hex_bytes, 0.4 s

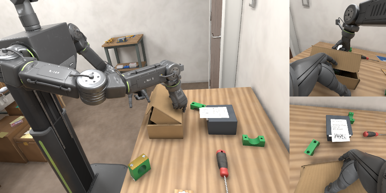R 71 483 726, -21 78 59, 54 60 -59, 54, tips 13 -5 104, 13 86 105, 5 36 62, -8 34 55, -18 33 50. L -96 452 724, 21 66 -72, -96 0 -28, 52, tips 13 5 105, 13 -81 105, 5 -37 62, -8 -34 56, -18 -33 50. Base. Camera 589, -8 50 86, 99 16 0

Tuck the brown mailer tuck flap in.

7E780982373E88B7705728008008008008008008008008008008008008008008007AF7888B08468307C15838008008007FF7F07FD800800800800800800800800800800800800
